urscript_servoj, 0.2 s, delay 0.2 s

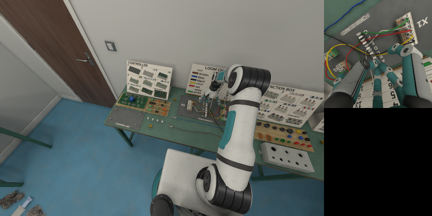R joints 1 53 81 0 46 -8, 686 -12 965, 0 0 -100, 99 11 0, 2, tips 0 -8 146, 47 -15 146, 7 7 147, -7 7 147, -97 -32 140. Torso joints 827. Base. Camera 12 205 1760, 53 14 -83, 25 -97 0
servoj([0.0197, 0.9336, 1.4101, -0.0008, 0.7952, -0.1312])
rq_move(252)
set_thumb([0.000, -0.008, 0.146])
set_index([0.047, -0.015, 0.146])
set_middle([0.007, 0.007, 0.147])
set_ring([-0.007, 0.007, 0.147])
set_little([-0.097, -0.032, 0.140])
set_torso([0.827])
set_base([0.000, 0.000, 0.0000])

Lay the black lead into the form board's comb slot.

servoj([0.0154, 1.0088, 1.3778, -0.0018, 0.7529, -0.2253])
rq_move(255)
set_thumb([0.000, -0.009, 0.147])
set_middle([0.004, 0.006, 0.146])
set_ring([-0.004, 0.007, 0.147])
set_base([0.000, 0.000, -0.0002])
